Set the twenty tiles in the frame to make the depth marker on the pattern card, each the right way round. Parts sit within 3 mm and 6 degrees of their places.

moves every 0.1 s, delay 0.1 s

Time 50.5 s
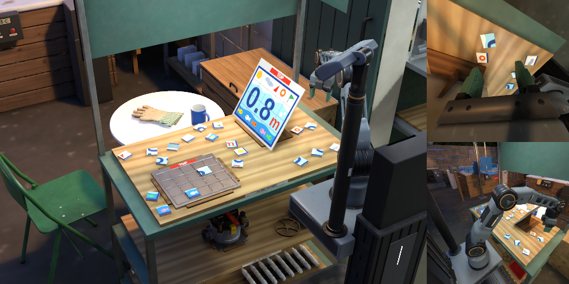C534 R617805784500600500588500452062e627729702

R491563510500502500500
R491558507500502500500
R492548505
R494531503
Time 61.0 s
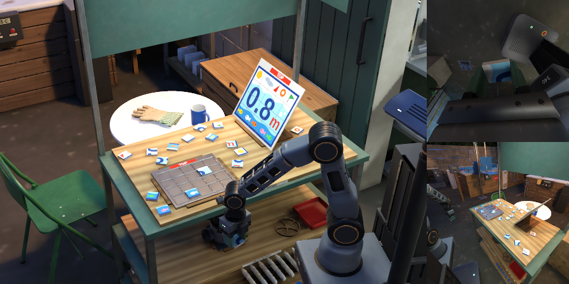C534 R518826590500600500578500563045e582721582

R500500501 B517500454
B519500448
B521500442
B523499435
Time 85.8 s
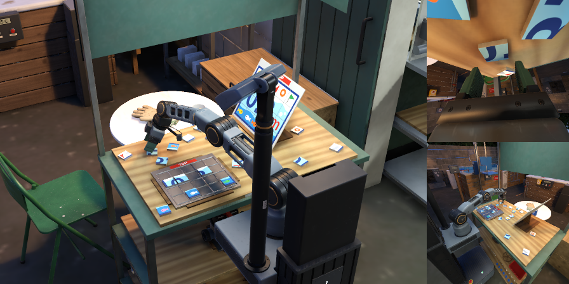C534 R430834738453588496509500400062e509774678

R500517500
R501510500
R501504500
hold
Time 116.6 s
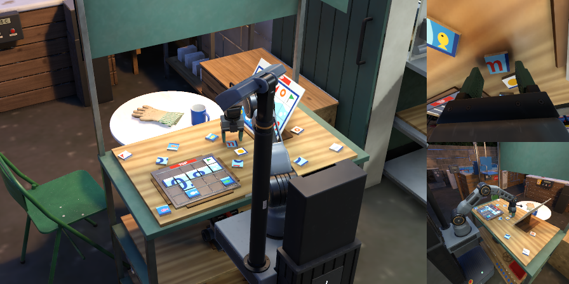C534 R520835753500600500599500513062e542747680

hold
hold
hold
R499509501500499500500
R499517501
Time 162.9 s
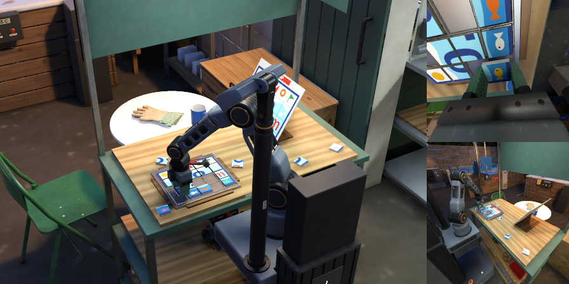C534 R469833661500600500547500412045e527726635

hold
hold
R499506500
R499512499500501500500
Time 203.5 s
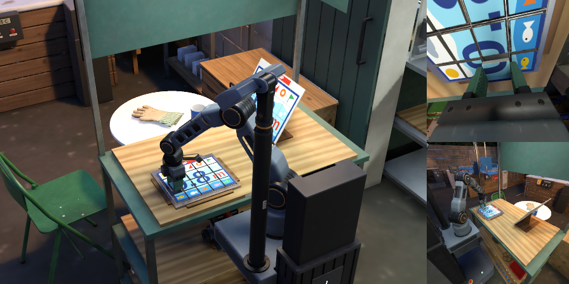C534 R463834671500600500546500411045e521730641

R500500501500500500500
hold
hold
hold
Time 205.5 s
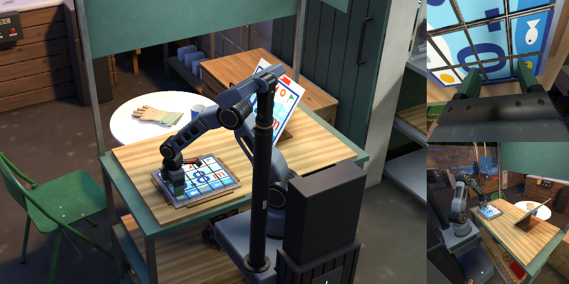C534 R463838671500600500546500411079e519731642

hold
hold
R500494500
R500485500
R502474499
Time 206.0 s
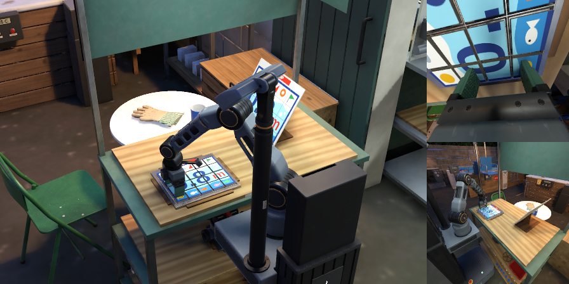C534 R463837671500600500546500411080e520731641

R504463497
R507455496
R508450495
R508453495
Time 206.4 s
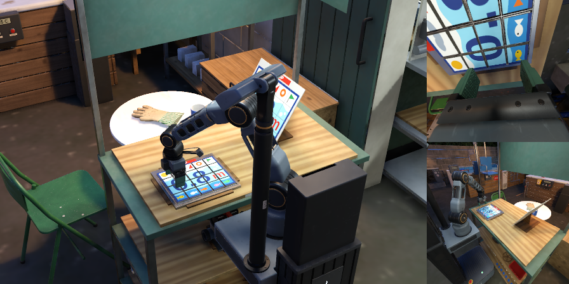C534 R464822670500600500546500411080e528726637

R506461496
R504474498
R502488500
hold
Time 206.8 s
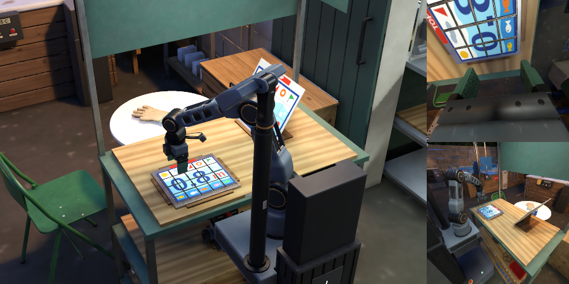C534 R467805668500600500546500411080e537721632

hold
hold
hold
hold
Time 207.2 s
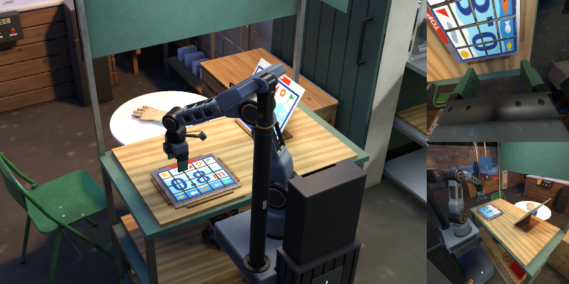C534 R467805668500600500546500411080e537721633

hold
hold
hold
hold
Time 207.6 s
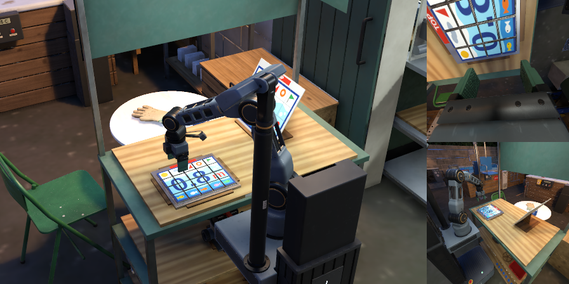C534 R467805668500600500546500411080e537721633

done
